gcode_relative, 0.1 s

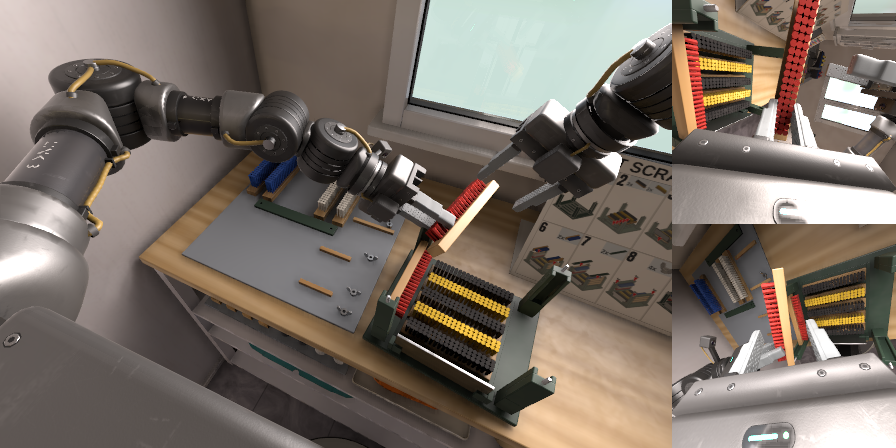R 541 -69 309, 14 39 -91, -22 -89 -41, 60. L 489 2 254, 4 -90 -43, -14 -43 89, 20. Base. Camera 123 29 630, 61 25 -76, 38 -93 0

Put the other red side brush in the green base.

T1 G91 G1 X0.4 Y0.1 Z0.2 A0.0 B0.1 C-0.6 S60.1
T2 G91 G1 X-1.2 Y-2.2 Z0.8 A0.0 B0.0 C0.0 S0.1
